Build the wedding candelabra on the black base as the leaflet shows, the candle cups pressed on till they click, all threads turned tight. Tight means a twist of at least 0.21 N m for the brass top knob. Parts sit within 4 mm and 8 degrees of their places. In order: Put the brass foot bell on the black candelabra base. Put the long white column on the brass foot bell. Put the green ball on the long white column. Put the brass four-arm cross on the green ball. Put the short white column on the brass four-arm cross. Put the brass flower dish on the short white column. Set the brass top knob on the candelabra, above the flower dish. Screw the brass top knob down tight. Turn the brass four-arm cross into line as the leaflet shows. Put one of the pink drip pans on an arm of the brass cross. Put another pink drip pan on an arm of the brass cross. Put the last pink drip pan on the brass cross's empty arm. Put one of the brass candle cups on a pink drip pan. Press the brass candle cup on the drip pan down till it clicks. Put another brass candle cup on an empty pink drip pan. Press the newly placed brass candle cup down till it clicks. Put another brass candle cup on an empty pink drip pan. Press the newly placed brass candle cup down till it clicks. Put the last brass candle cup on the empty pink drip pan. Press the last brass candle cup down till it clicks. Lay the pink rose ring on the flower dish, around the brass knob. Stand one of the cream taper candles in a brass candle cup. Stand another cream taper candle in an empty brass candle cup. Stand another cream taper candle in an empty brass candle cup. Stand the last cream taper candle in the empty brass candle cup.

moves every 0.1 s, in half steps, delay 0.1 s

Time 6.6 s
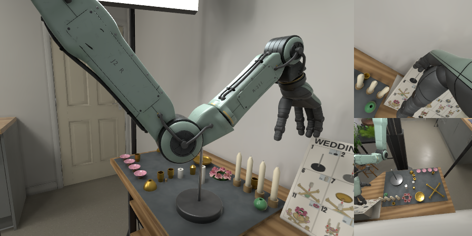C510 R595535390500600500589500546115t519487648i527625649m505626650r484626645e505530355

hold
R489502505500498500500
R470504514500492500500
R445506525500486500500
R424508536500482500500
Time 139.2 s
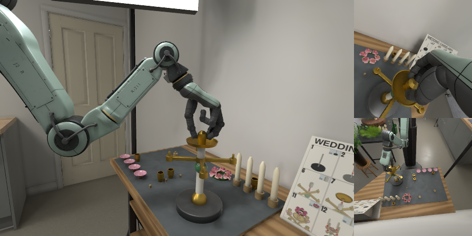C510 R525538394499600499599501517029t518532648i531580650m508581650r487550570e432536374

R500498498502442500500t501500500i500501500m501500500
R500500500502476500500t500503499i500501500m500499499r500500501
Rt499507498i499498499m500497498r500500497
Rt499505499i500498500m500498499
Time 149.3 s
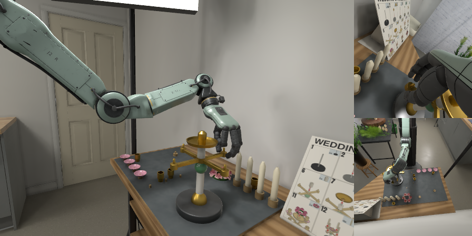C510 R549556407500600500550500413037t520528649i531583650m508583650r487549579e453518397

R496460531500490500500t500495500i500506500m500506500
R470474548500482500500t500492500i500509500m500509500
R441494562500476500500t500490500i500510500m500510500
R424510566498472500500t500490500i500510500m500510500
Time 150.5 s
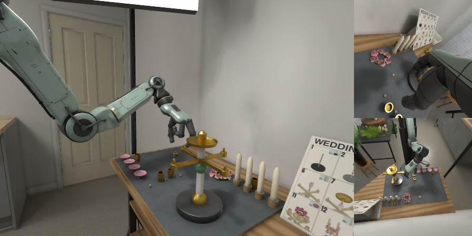C510 R507559441501600499583499444066t520514649i531598650m508599650r487548580e423535400

R412532550502478500500
R412532550502478502500
R412536550500478502500
R412538550500476502500
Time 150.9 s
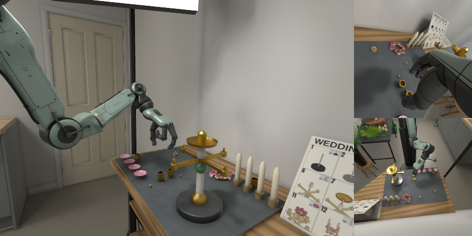C510 R487566452501600500591499459066t520514649i531598650m508599650r487548580e411540396

R414538549500476502500
R414538549500476502500
R412538550500474502500
R414538549502476502500
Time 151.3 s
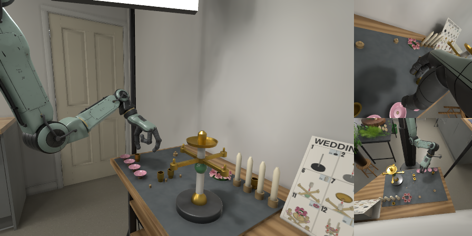C510 R468575463501600499597499477066t520514649i531598650m508599650r487548580e401543393

R415542547502476502500
R421546542500478502500
R445548527500486502500
R470544514502494502500
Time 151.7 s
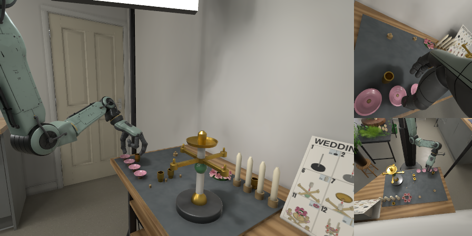C510 R450585473501600499600499494066t520514649i531598650m508599650r487548580e395544390

R488528504
hold
R502500500
hold
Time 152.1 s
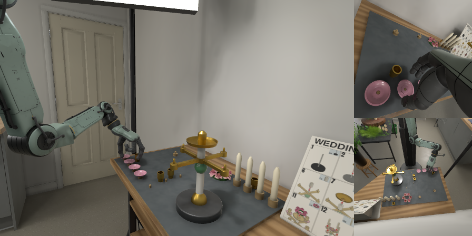C510 R447590474501600500600499495066t520514649i531598650m508599650r487548580e394544389

R500502500
R498516500
R496530502
R494536501
R492532501t500503500i500498500m500498500
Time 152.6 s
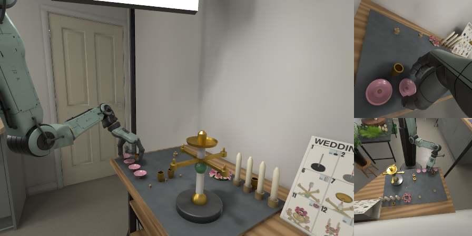C510 R447593474500600500600500495066t520514649i531598650m508599650r487548580e394544388

R494522501t500506500i500495500m500495500
R498510500i500495500m500495500
Rt500505500i500495500m500495500
Rt500504500i500495500m500495500
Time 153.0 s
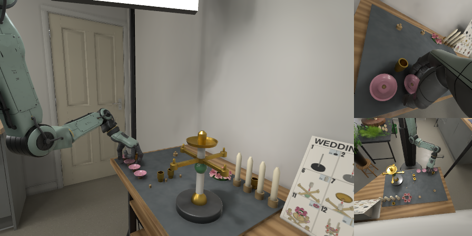C510 R446598474500600500600500495057t520518649i531594650m508595650r487548580e393545388

hold
Ri500499500m500499500r500500499
Rt499500500i500499500m500499500r500500501
Ri500499500r500500501
Rt500502500i500498500m500498500r500500499
Rt500501500i500499500m500499500r500500499
hold
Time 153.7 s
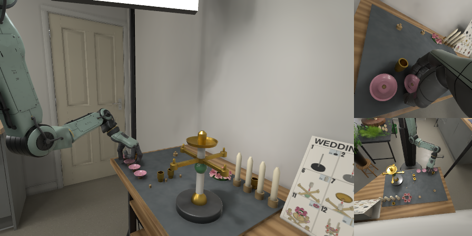C510 R446598474500600500600500495047t519523649i531589650m508589650r487548579e393545388

Ri500501500m500501500r500500501
R500496500
R500478498
R503458496
R526450485500504500500
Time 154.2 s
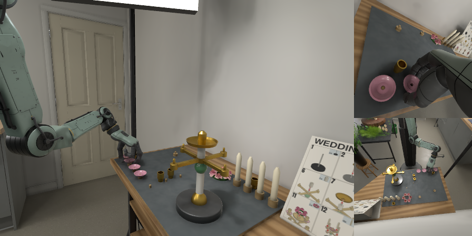C510 R446595474500600500600500495048t519523649i531589650m508590650r487548580e393545388

R549448472500508500500
R565446459498510500500
R575446454498512500500
R579448452500512500500
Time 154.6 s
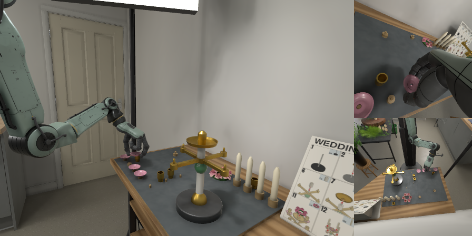C510 R457583467500600500599500489048t519523649i531589650m508590650r487548580e396544388

R579452452500512500500
R579454452500510498500
R580454449498508498500
R582456449498506498500
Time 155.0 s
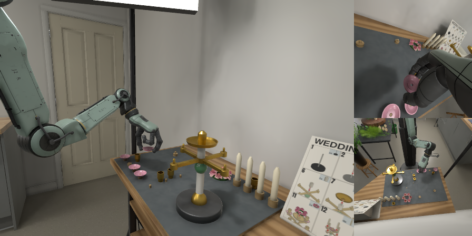C510 R475572456500600501598500481048t519523649i531589650m508590650r487548580e401544388

R582460449500506498500
R580460447
R580460447500504500500
R582460447498504500500
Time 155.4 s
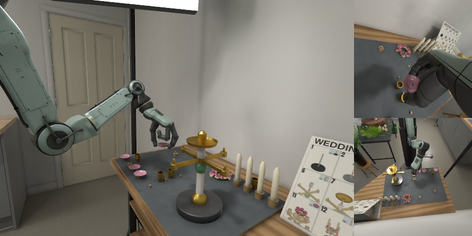C510 R493563445500600501598501478048t519523649i531589650m508590650r487548580e408542389

R582462447498504498500
R582462449500504498500
R582460447500506498500
R582462447500506498500
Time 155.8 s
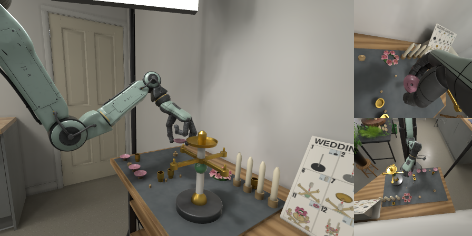C510 R511555433499600500597501475048t519523649i531589650m508590650r487548580e419539391

R582468445500506498500
R584476445500506498500
R585482443500508498500
R585490443500510498500
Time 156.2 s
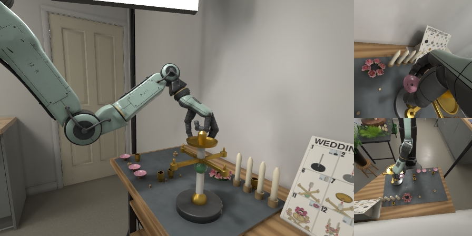C510 R530548421500600500595501470048t519523649i531589650m508590650r487548580e432534391

R582496445500512498500
R567500455500510498500
R546502468500508498500
R522502485
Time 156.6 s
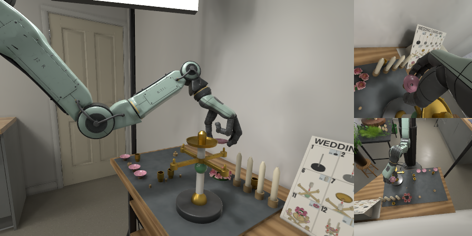C510 R546547409499600500593501463048t519523649i531589650m508590650r487548580e443528389

R506500497
hold
hold
hold
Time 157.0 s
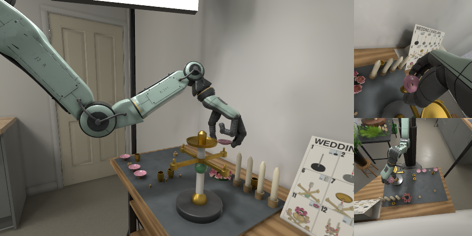C510 R548547408500600500592500462048t519523649i531589650m508590650r487548580e445527388

hold
R500506498508500497500
R498514496515500494500
R498522496512500496500
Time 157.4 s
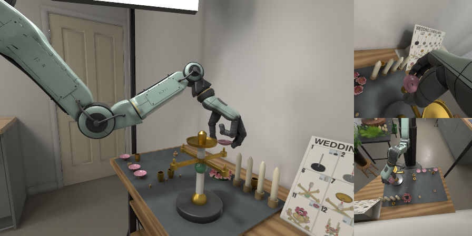C510 R548549408502600504592500462048t519523649i531589650m508590650r487548580e444527388

R500524498
R500528500
R500526502
R500514502
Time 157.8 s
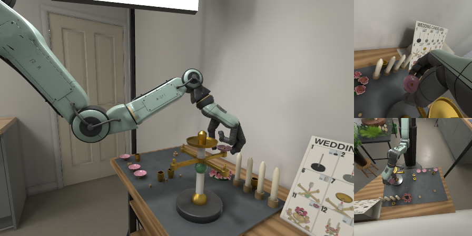C510 R548554408503600508592501462048t519523649i531589650m508590650r487548580e442530385

R498504500
hold
hold
R502498500t500498500i500502500m500501500
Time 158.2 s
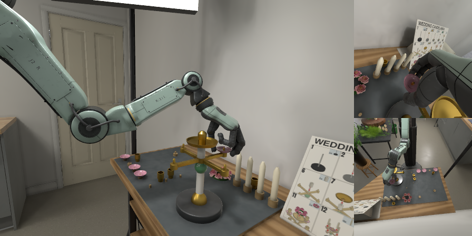C510 R548555408503600508592500462048t519523649i531589650m508590650r487548580e441530385

Rt500495500i500505500m500505500
R500498500t500494500i500506500m500506500
hold
hold
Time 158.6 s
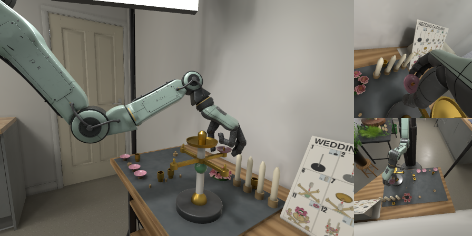C510 R548555408503600508592500462058t519518649i531595650m508595650r487548580e441530385

hold
hold
R500476500
R498454502t500499500
R484452520500496500500t500497500i500503500m500503500
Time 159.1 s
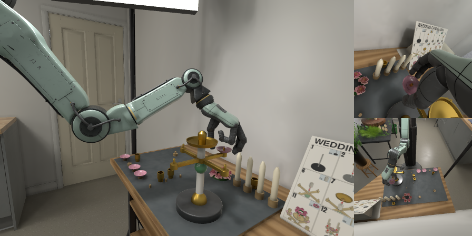C510 R548551408503600508592500462060t519517649i531596650m508596650r487548580e442530385

R465466539498492500500
R442490552496490501500
R425512558496488501500
R417526557498488502500
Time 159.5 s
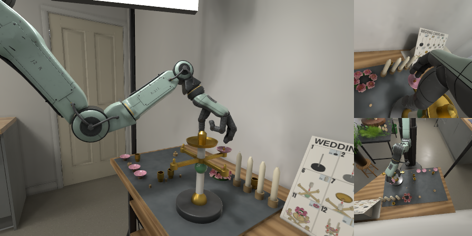C510 R538546417503600506595499468065t519514649i531598650m508598650r487548580e439531389

R414532551498490502500
R415536545498492502500
R415540543498492502500
R417542543498490502500
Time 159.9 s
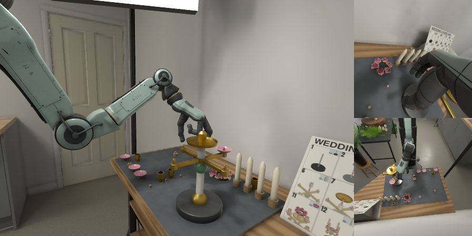C510 R519554428502600505597499474065t519514649i531598650m508598650r487548580e425537389

R417544543498490502500
R415544541498492500500
R415542541498492500500
R417542541498492502500
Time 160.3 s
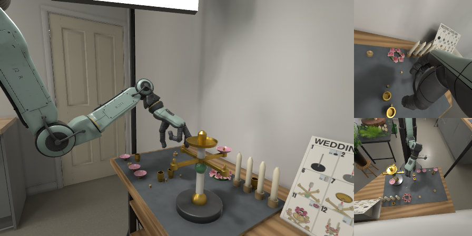C510 R500563438502600503598499481065t519514649i531598650m508598650r487548580e412542387

R417542541498492502500
R415542541498490502500
R417542541498490502500
R415542543498492502500
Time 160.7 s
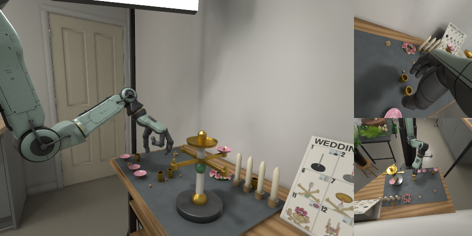C510 R482572447501600501599499488065t519514649i531598650m508598650r487548580e401545383

R415544541498492502500
R418546541500492502500
R426550536500492502500
R448548523
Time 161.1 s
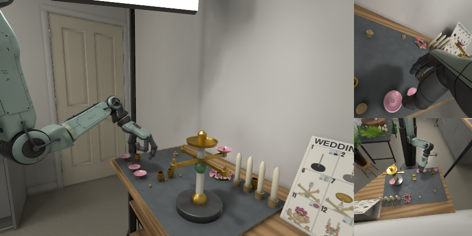C510 R463582456501600500600499494065t519514649i531598650m508598650r487548580e395546379

R471544510500498502500
R488526504
hold
hold
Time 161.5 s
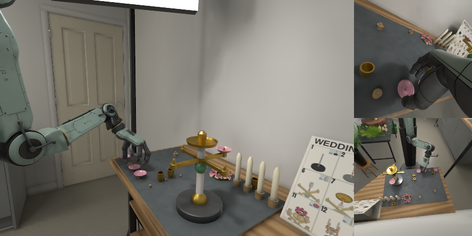C510 R457590458501600499600499495065t519514649i531598650m508598650r487548580e393546377

hold
R498516500
R496530501500500502500
R494534499
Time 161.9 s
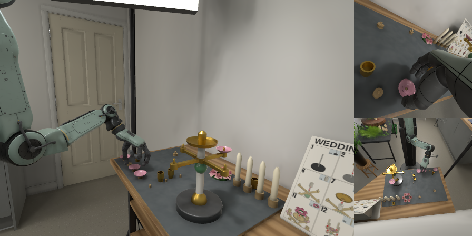C510 R457592458500600500600500495065t519514649i531598650m508599650r487548580e393546377

R492532499t500503500i500498500m500498500
R494522501t500506500i500495500m500495500
R496510501m500495500
Rt500504500i500495500m500495500
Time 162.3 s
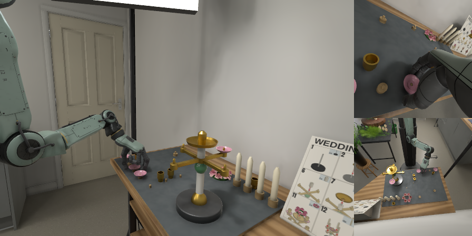C510 R456598458500600500600500495059t519518649i531595650m508595650r487548580e392546376

Rt500504500i500495500m500495500
Rt500499500i500499500m500499500
Rt500502500i500499500m500499500r500500498
Rt500501500i500498500m500499500r500500499
Rt500501500i500499500
Rt500502500i500498500m500498500r500500499
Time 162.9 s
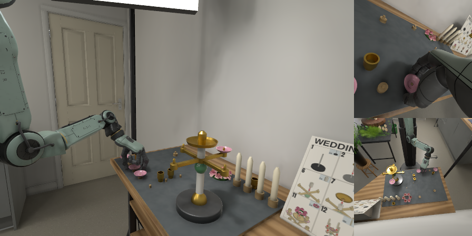C510 R456598458500600500600500495050t519522649i531590650m508590650r487548579e392546376

Rt500501500m500499500r500500501
Rt500501500
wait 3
R500480500
R503458496
R515446476500502500500
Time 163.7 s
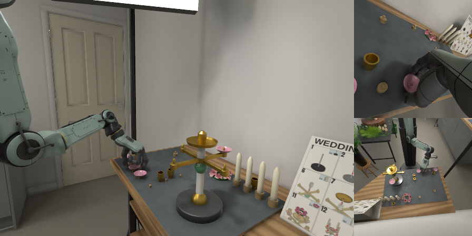C510 R456596458500600500600500495048t519522649i531589650m508589650r487548580e392546376

R527446456500506500500
R537446439500510500500
R543444430500510500500
R545444428500510500500
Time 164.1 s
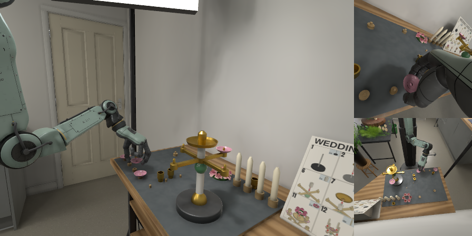C510 R461584449499600500600501491048t519522649i531589650m508589650r487548580e391547373

R543444428498510500500
R543444428498512498500
R545444428498512498500
R545444428498510500500
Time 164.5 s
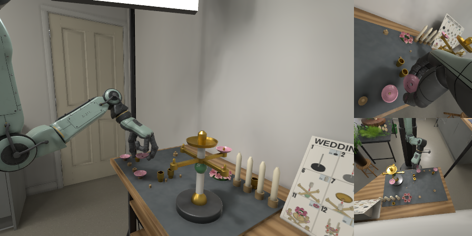C510 R470572433499600501599501483048t519522649i531589650m508589650r487548580e391547371

R545444428498510500500
R545444428500512498500
R545444428498512498500
R547446427498512500500
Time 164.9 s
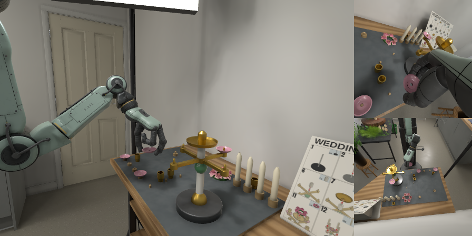C510 R480560417499600501597501476048t519522649i531589650m508589650r487548580e394547372

R547450425498512500500
R550460421498516498500
R552472419498520498500
R552486417498524500500
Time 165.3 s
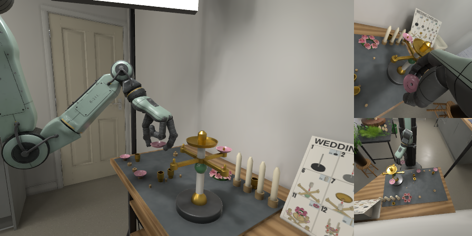C510 R491549400499600501594501466048t519522649i531589650m508589650r487548580e402546375

R550494421498526500500
R542502436498522498500
R531506456498516498500
R515506478498510498500
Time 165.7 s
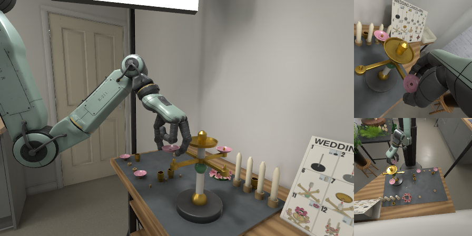C510 R501547383499600501587501450048t519522649i531589650m508589650r487548580e410544374

R505500493
R500500500
R500500502500500500500
hold
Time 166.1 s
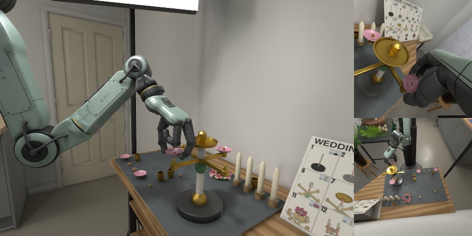C510 R503548380500600500584500446048t519522649i531589650m508589650r487548580e411544374

R500500500
hold
R498504500
R498514500
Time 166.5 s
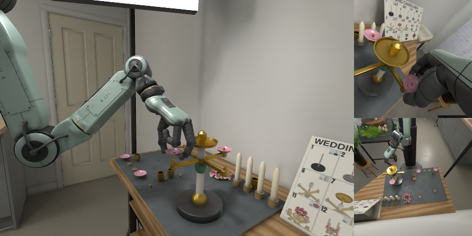C510 R503548380499600500584501446048t519522649i531589650m508589650r487548580e411544374

R500520502
R500522502
R500524500
R500522500
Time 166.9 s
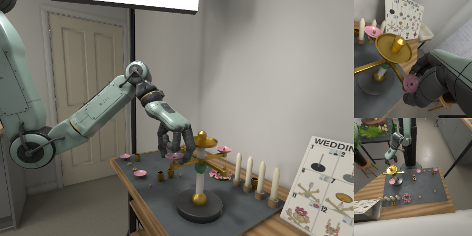C510 R503552381499600500584501446048t519522649i531589650m508589650r487548580e409545373

R500516500
hold
R500502500
hold
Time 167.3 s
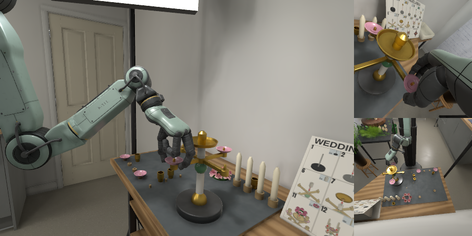C510 R503555381499600500584501446048t519522649i531589650m508589650r487548580e407545373

hold
Ri500501500m500501500
R500498500t500496500i500505500m500504500
Rt500494500i500507500m500507500
Rm500505500
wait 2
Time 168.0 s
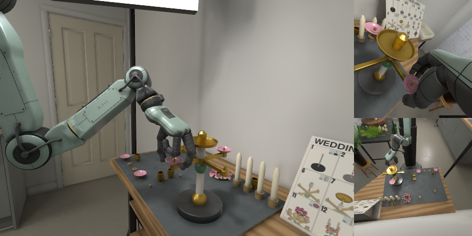C510 R503555381499600500584501446058t519518649i531595650m508595650r487548580e407545373

hold
R495480491
R486462488m500501500
R470458504t500497500i500503500m500503500
R455464528500498500500m500503500
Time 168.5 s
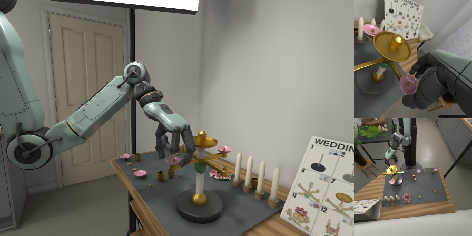C510 R502551379500600500584501446060t519517649i531596650m508596650r487548580e408545373

R449484555500494500500
R449508575500494500500
R454526584500494502500
R461536586500492502500
